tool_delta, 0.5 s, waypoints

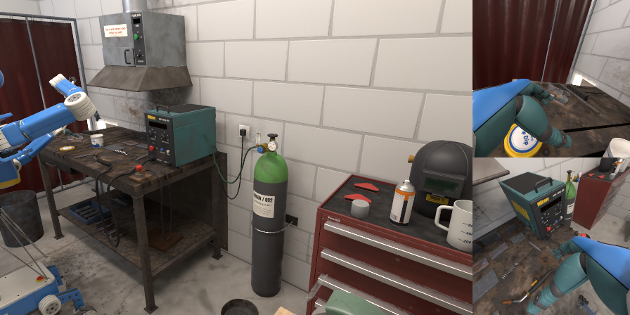R -822 318 1636, -22 73 65, 90 41 -15, 96, tips 15 -12 123, 21 106 124, 4 106 125. L -1164 553 2046, 39 55 74, 85 10 -52, 79, tips 15 0 125, 21 -94 126, 4 -93 126. Base. Camera 613, 0 33 94, 100 0 0

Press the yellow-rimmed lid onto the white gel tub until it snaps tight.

R500500500500500500500 L454485498499500501517t500517495i500482494m500481497 B500501500
